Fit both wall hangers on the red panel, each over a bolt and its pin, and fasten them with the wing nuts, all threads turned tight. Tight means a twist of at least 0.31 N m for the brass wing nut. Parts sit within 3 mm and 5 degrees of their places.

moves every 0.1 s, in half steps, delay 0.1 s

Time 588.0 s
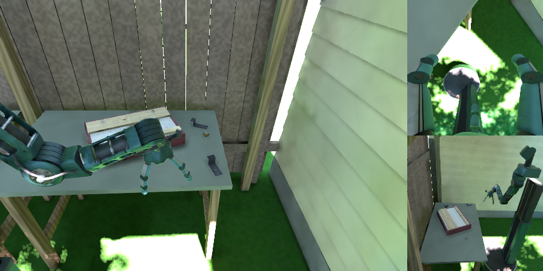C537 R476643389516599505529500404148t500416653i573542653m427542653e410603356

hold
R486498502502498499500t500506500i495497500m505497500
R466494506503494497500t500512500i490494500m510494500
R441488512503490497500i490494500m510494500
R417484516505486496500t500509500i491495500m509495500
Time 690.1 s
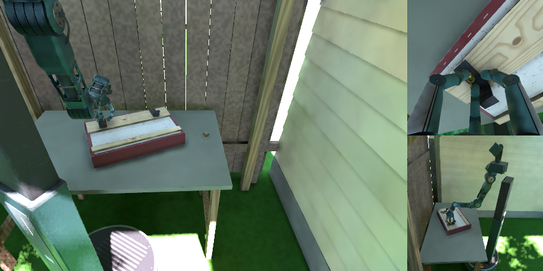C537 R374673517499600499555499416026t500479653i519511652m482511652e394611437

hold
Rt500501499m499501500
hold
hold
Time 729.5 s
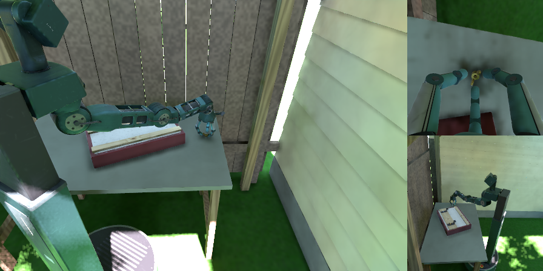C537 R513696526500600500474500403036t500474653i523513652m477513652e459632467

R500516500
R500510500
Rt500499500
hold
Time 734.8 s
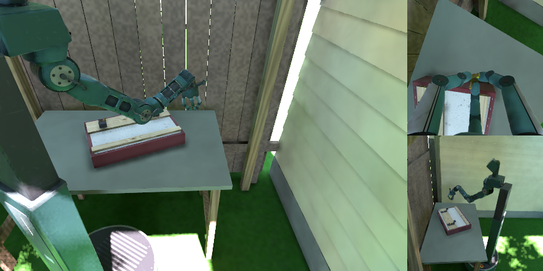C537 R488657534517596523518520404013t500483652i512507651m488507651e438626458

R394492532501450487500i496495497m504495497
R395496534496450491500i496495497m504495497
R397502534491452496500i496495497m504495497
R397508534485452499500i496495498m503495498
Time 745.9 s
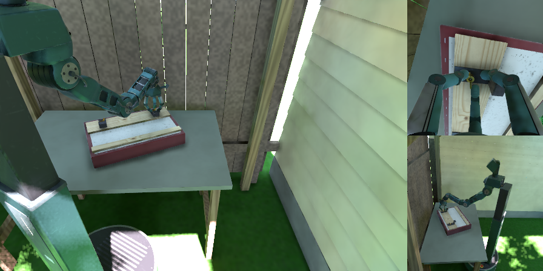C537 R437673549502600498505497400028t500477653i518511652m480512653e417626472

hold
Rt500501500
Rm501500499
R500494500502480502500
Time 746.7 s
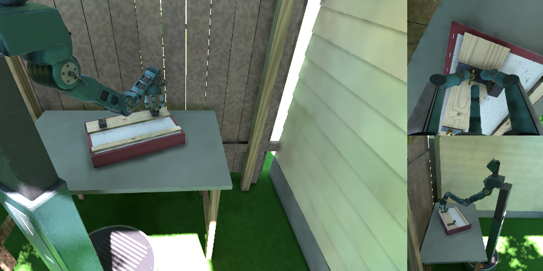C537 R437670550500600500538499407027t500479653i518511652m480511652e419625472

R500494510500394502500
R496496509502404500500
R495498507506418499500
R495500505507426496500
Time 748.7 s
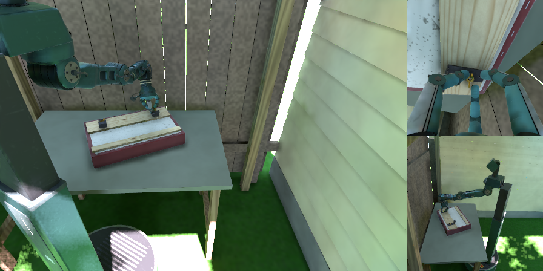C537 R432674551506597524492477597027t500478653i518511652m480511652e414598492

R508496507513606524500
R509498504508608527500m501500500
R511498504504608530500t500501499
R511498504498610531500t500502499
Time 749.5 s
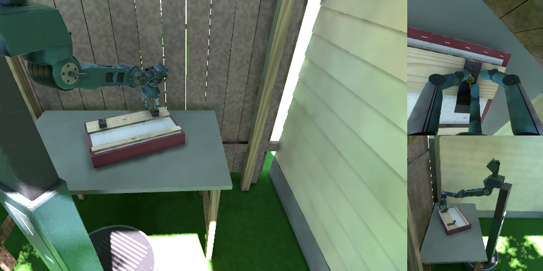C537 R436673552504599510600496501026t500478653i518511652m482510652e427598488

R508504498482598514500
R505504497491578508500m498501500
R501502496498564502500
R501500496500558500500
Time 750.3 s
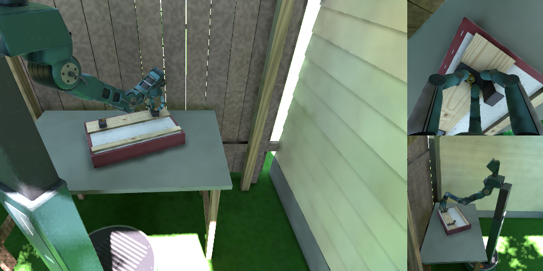C537 R437673550501600499533498406027t500478653i518511652m481511652e419624473

R495496497497580495500
R498498500499536496500
hold
hold
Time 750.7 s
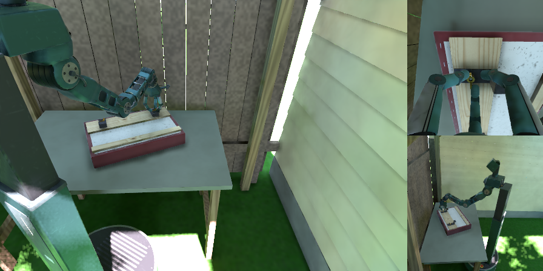C537 R437673549503600497497497400027t500478653i518511652m480511653e415627472

R500490502503470504500
R500484502506440507500
R503482505505416505500
R504486507500402502500m501500500
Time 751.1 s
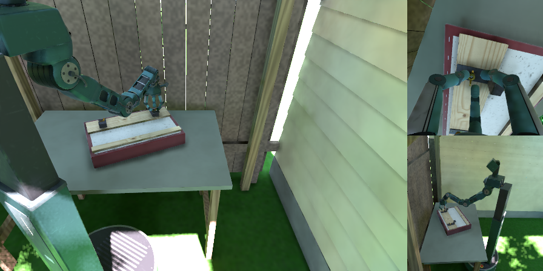C537 R437670550501600500534499406027t500478652i518511652m480511653e419624473

R502490510500394502500
R498496511500394502500
R498498509504404499500
R495496505507416496500
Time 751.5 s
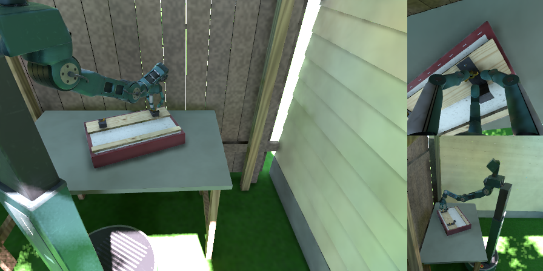C537 R437669552500600500585500447027t500478652i518511652m481511653e425613480

R495498503511420494500
R492496502514410489500
R492496500517398484500
R489496498517394482500
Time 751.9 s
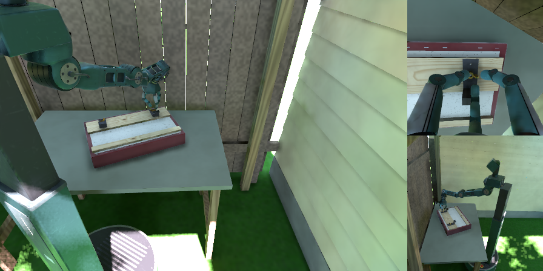C537 R436668553505599512598493518026t500478652i518511652m481511653e427597489

R487496499512394479500
R487498499507396476500
R489500496503396475500
R491500496497396476500
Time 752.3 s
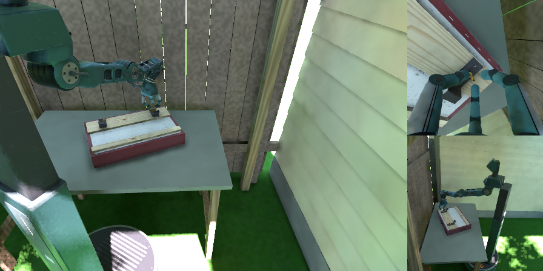C537 R434668552507597523556477580026t500478652i518511652m481511653e421595491

R491502494493396477500
R492500493489396478500
R494510491486408481500
R497520495491436486500
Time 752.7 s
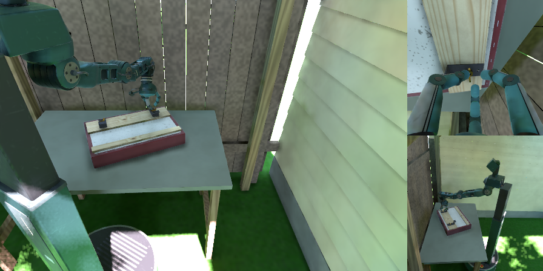C537 R432669551505598521485480597026t500478652i518511652m481511653e413596493

R499530496498472492500
R502524500506516501500
R503510505512552510500
R505502505514582518500
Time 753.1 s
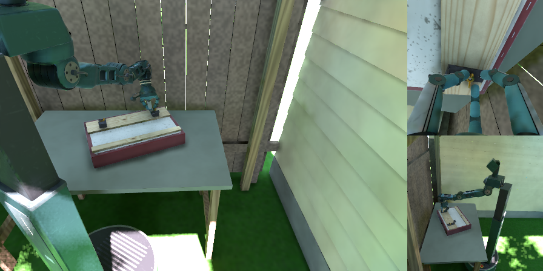C537 R432673551506597522482479596026t500478652i518511652m481511653e412598492

R505498505513600524500
R507496505510608527500
R509498504504608530500
R511500504500608529500
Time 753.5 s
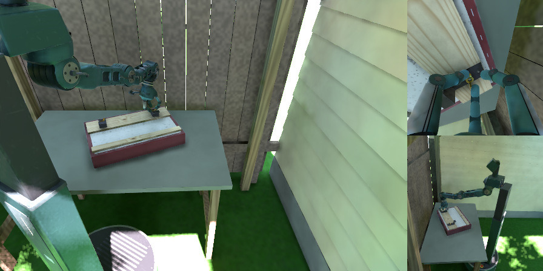C537 R433673553508597525562476575027t500478653i518511652m481511653e421598490

R513500501496608528500
R513502501489610527500
R512504499485610526500
R510504498480610521500
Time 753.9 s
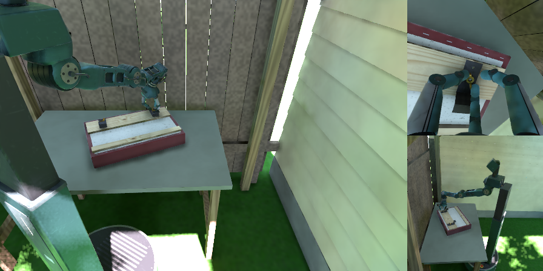C537 R436673553505599512600494508026t500478653i518511652m482511652e427599487

R508504498479604517500
R506502499486584511500
R503502495495564503500
R501500496500556500500m499501500
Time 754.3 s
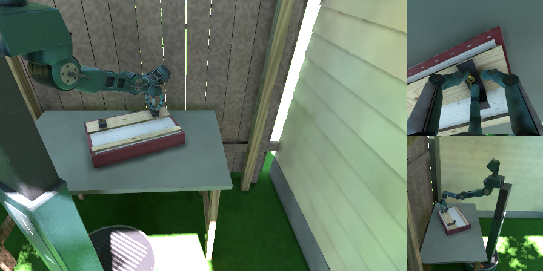C537 R437673552500600500585500448026t500478653i518511652m482511652e426609482

R501500494502560500500
R500502492500580498500
R500502492498600498500
R498498492497610495500
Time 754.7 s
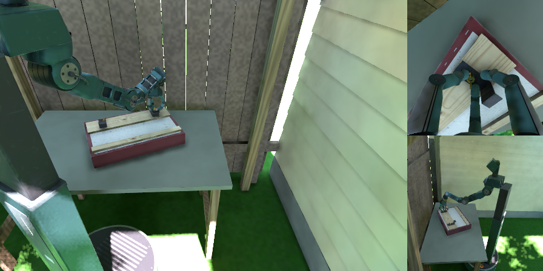C537 R437674550500600499552499415026t500478653i518511652m482511652e422620476

R495496495496600493500
R496496499497562495500
hold
R500498502500504500500
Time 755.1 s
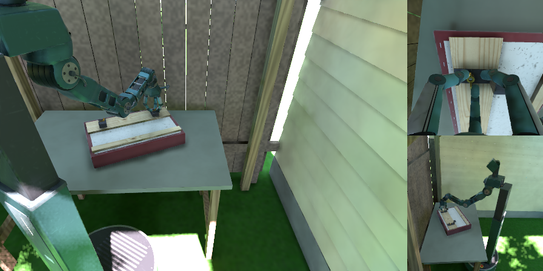C537 R437673549503600496497496400027t500478653i518511652m481511652e415627472

hold
hold
R500490500503470504500
R502482502506438507500
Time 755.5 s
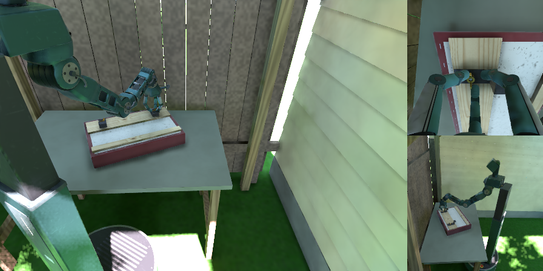C537 R437672549502600497505497400027t500478652i518511652m480511653e416626472

R503482505505414505500
R504488507501402504500m501500500
R502492510500396502500
R498496511502396500500
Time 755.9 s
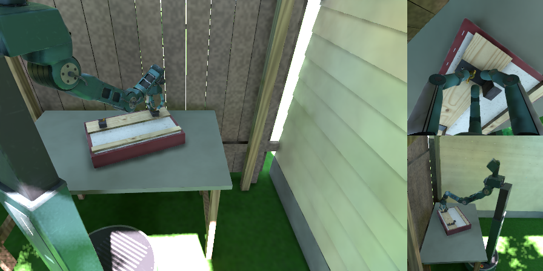C537 R437669551500600499559499420027t500478652i518511652m481511652e422621475

R495498507504408499500
R495498505505422497500
R496498503507426496500
R494496501512414491500
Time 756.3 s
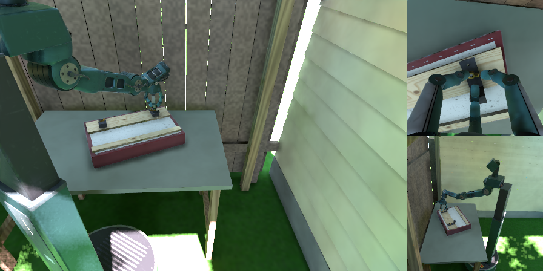C537 R437669552501600504598499478026t500478652i518511652m481511652e427601486

R492494502519402486500
R488498501519396482500
R487498497514396479500
R487496497507396476500
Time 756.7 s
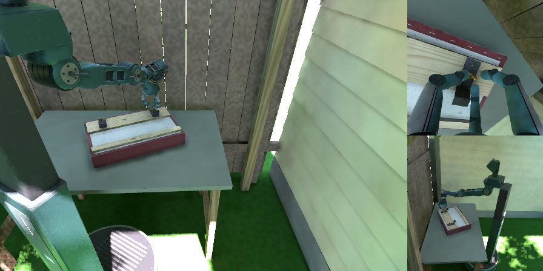C537 R435668553505598518591488541026t500478652i518511652m481511652e426596489

R489500496503396475500
R491498496499396476500
R491500494493396475500
R492502493489398476500
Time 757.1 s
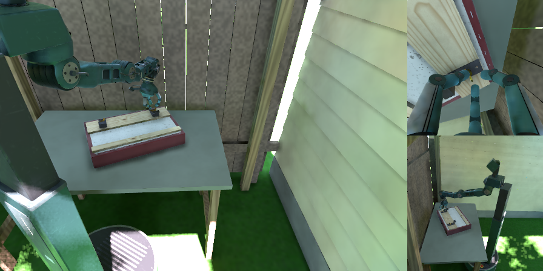C537 R433668552506597524534475591026t500478652i518511652m481511652e419595492

R494504493487402478500
R497520495491430486500
R497532496496464493500
R500526500504508501500
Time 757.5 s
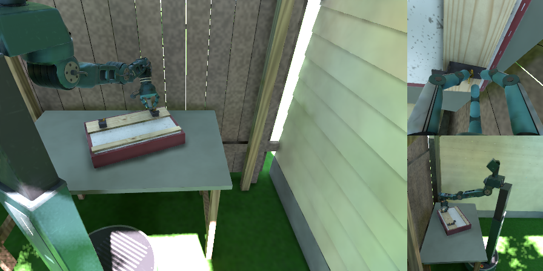C537 R432671551505598520474482595026t500478652i518511652m481511652e412598492

R502514502510546508500
R505502505513578516500
R506498507513596522500
R509496506510606527500
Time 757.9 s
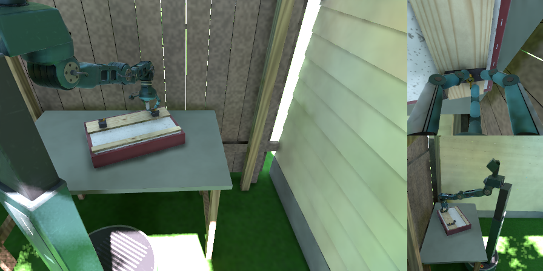C537 R432674552507596525522473594027t500478653i518511652m481511652e417597492

R511496504506608529500
R511498502502608528500
R511500502496608528500
R511502502489608527500
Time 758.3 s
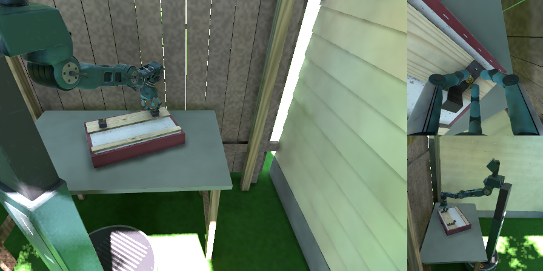C537 R434673553508597522580481556026t500478653i518511652m482510652e422599489

R512504499485610526500
R512504498480610523500
R510504498479608517500m498501501
R506504499486588511500
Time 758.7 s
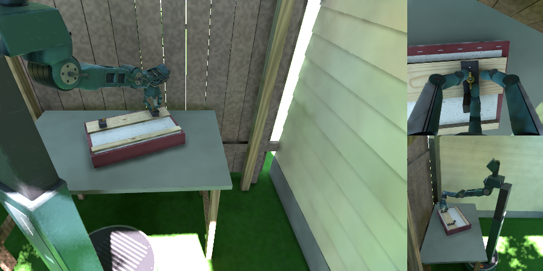C537 R437673552502600503596499472026t500478653i518511652m482510652e427601486

R504502497495568505500
R501502494500556500500
R501502494500556500500
R501502494500574500500
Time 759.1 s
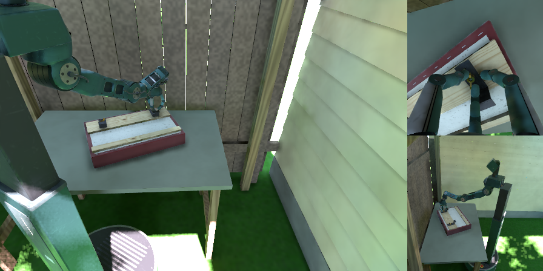C537 R437674551500600500577500437026t500478653i518511652m481511653e425613480

R500502492498596498500m498501500
R498498490497608495500
R495496495494606493500t500501499
R496496499497570495500
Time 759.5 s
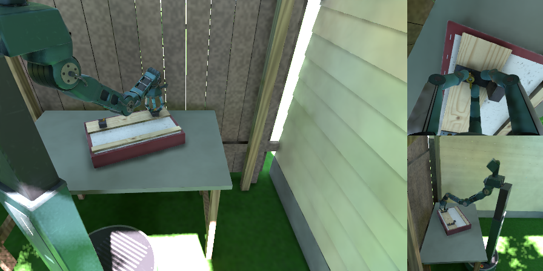C537 R437673549502600497510497401027t500477653i518511652m480511652e417626472

R498496500499528496500t500502499
R498498500t500500501
hold
R498498502500498502500m501500500
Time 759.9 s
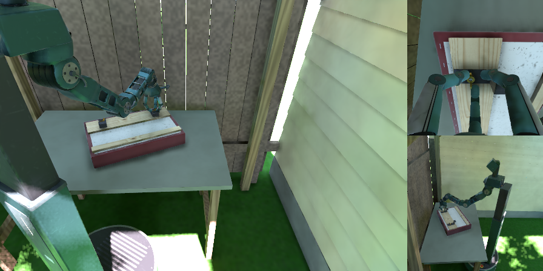C537 R437673549503600496498496400027t500478653i518511652m480512653e415627472

R500492500503474504500
R502484502506444507500m501499500
R503482504506420507500
R503486505501404504500
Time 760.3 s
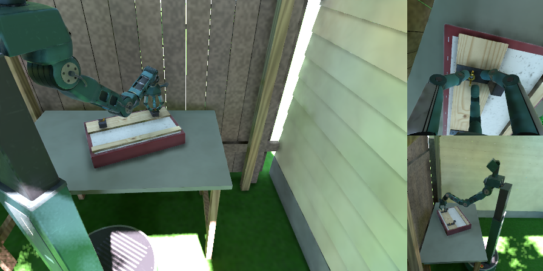C537 R437671550500600500533499405027t500478653i518511652m481511653e419624473

R502492508500396500500
R500496510500396500500
R498498509504408499500
R495496507506422499500
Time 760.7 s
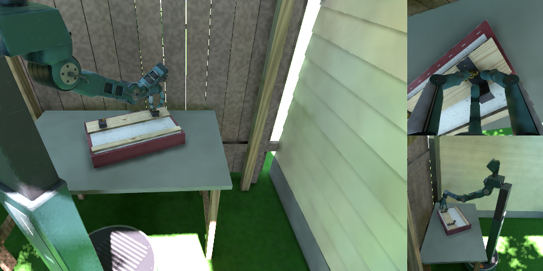C537 R437669551501600500583499445026t500478653i518511652m481511653e425614480

R495500503507428496500
R495496503511420492500
R492496500516406487500
R490494500517398484500
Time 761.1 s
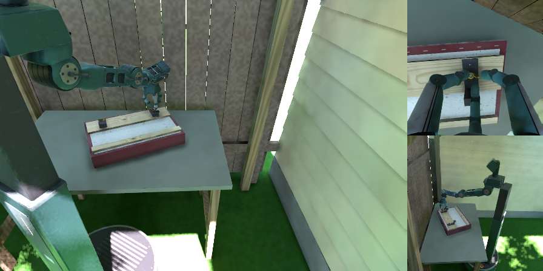C537 R436669553504599510599495509026t500478653i518511652m481511653e427597488

R487498499514396481500
R489496498510396478500
R489500494505396476500
R489498496501396475500
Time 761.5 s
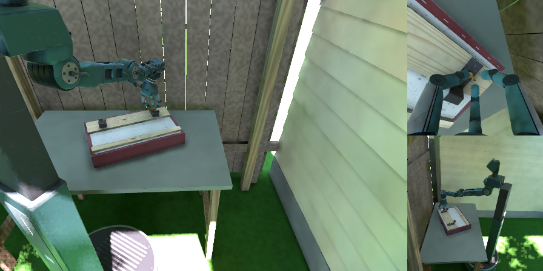C537 R434668553506597523564479574026t500478653i518511652m481511653e422595491

R491502494495398477500
R492502493491398477500
R494504493487400478500
R494516493488424482500
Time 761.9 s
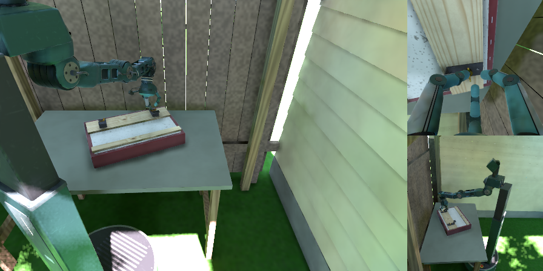C537 R432669551505597522493479597026t500478653i518511652m481511653e414596492

R497530496496456489500
R500530498504500499500
R502516502509538506500
R505502505513572514500
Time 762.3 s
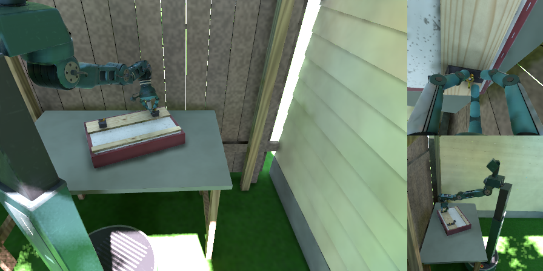C537 R432674551506597522481479596026t500478653i518511652m481511653e412599492

R505498505513594522500
R507498505510604527500
R509498504506606529500t500500499
R511498504502608528500
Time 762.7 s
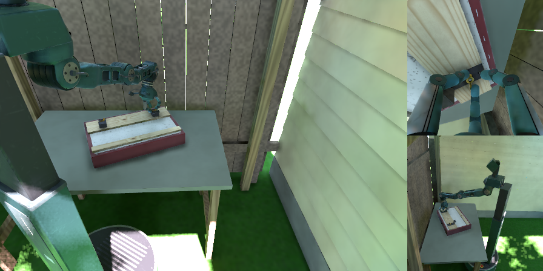C537 R433673552508596525548474584027t500478653i518511652m481511653e418598491

R513500501496608529500
R513502501492608528500
R512504499487608525500
R510504498480610521500
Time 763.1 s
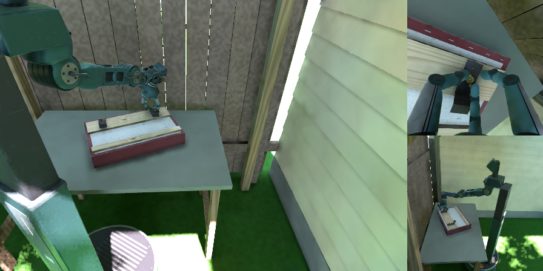C537 R436673553505599514599493514026t500478652i518511652m482510652e426599488

R508504498477610517500
R506504499484592512500t500501500
R504502497493568506500m498501500
R501500496500554502500
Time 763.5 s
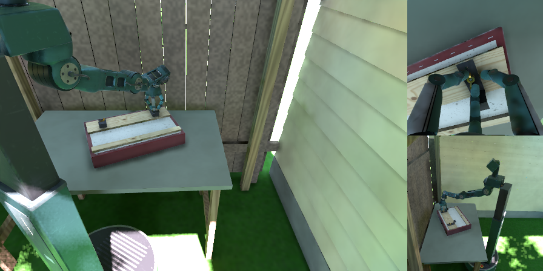C537 R437674552501600500589499455026t500478652i518511652m482510652e427604485

R501500496502552500500
R501500494500564500500
R500502492500586500500m498501501
R498500490497604496500
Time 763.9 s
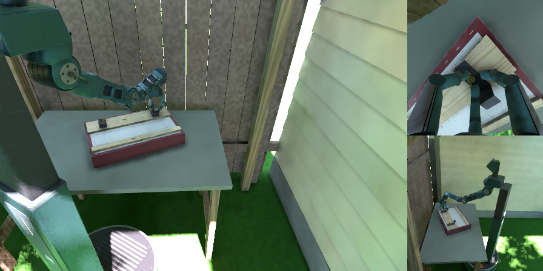C537 R437674550500600500554500416026t500478652i518511652m481511652e422621475

R496496493494610493500
R496494499494586493500t500501500
R496496501497544495500
hold
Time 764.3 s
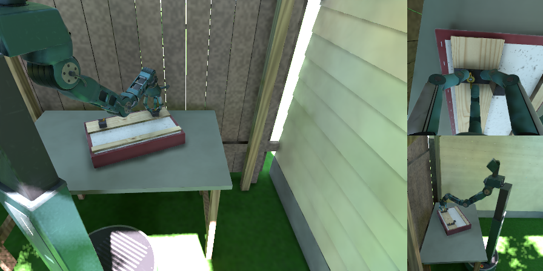C537 R437673549503600496498496400028t500478653i518511652m479512653e415626472

Rm501500500
hold
R500494502503484504500m501499500
R502488502508456507500
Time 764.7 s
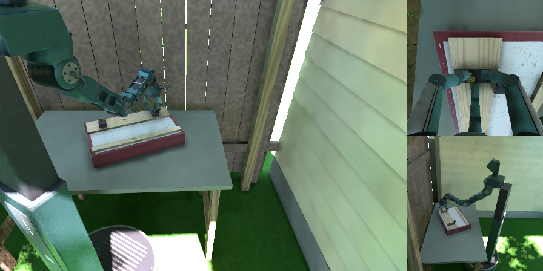C537 R437673549503600496498496400027t500478653i518511652m480512653e415626472

R504484501508428507500m501499499
R503484504503408504500
R502488508500398502500
R501494512500396502500
